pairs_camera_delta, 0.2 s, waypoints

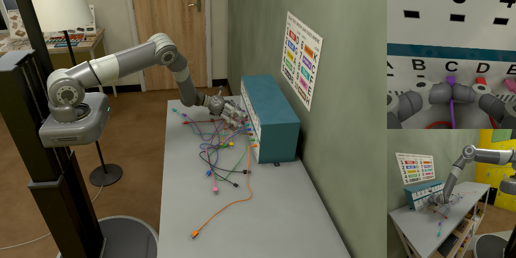R 246 -95 1595, 96 25 16, 1 53 -85, 0, tips 0 -12 158, 30 112 166, 0 9 160, -30 114 165. Base. Camera 893, -5 -83 -55

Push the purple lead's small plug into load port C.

position x=-3 y=+0 z=-1 rotation rx=-0.3 ry=+0.0 rz=+0.0 grip=+11 thumb thumb_x=+0 thumb_y=-8 thumb_z=+0 index index_x=+0 index_y=+12 index_z=-9 middle middle_x=+0 middle_y=+8 middle_z=-1 ring ring_x=+0 ring_y=+10 ring_z=-8 | base forward=+0 left=+0 turn_left=+0.0
